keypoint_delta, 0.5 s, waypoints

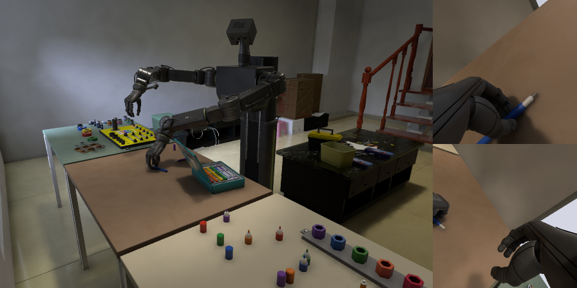R -398 300 1388, 0 100 0, -53 0 -85, 22, tips 13 22 105, 20 57 105, 5 57 105, -8 34 55, -18 33 50. L -283 505 1212, 0 100 0, 57 0 82, 9, tips 12 -27 104, 20 -49 105, 6 -48 105, -9 -34 55, -18 -32 50. Base. Camera 517, 0 31 95, 100 0 0

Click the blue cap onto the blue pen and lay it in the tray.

R515524500500500496502500506t500500500m500500500r500500500l500500500 L501476501495500491505500506t502483495i499506498m499508497r500500496l501499496
